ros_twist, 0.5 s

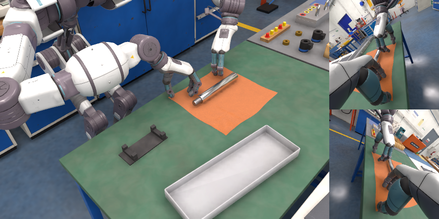R 655 7 20, 3 -1 -100, 58 81 1, 49, tips 21 23 153, 29 93 154, 5 93 154. L 675 228 21, 1 0 -100, -41 91 -1, 49, tips 21 -24 153, 30 -93 155, 6 -94 154. Camera 1264 -672 744, -54 52 -66, 74 67 -7

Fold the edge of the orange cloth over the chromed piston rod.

right_twist: {linear: {x: 0.005, y: 0.008, z: 0.003}, angular: {x: -0.01, y: 0.01, z: 0.00}}
right_gripper: {position: 0.006}
right_thumb: {thumb_x: 0.005, thumb_y: 0.071, thumb_z: -0.019}
right_index: {index_x: 0.000, index_y: -0.044, index_z: -0.009}
right_middle: {middle_x: 0.002, middle_y: -0.024, middle_z: -0.006}
left_twist: {linear: {x: 0.005, y: -0.008, z: 0.001}, angular: {x: 0.04, y: 0.02, z: 0.00}}
left_gripper: {position: 0.014}
left_thumb: {thumb_x: 0.003, thumb_y: -0.062, thumb_z: -0.014}
left_index: {index_x: 0.000, index_y: 0.039, index_z: -0.008}
left_middle: {middle_x: 0.000, middle_y: 0.020, middle_z: -0.004}
